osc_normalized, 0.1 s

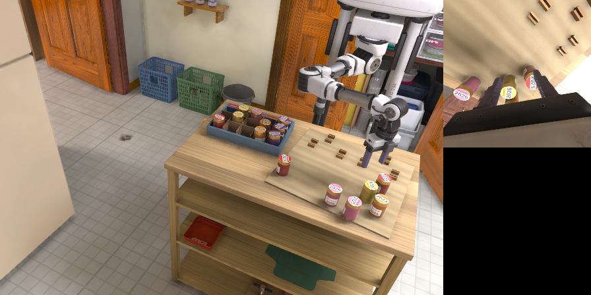R 723 148 971, 0 0 -100, -72 70 0, 66. Base. Camera 1907 52 1783, -73 -31 -60, -43 90 6

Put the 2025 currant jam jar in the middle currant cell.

[0.008, 0.090, -0.022, 0.000, 0.000, 0.000, -0.20, 0.000, 0.000, 0.000]
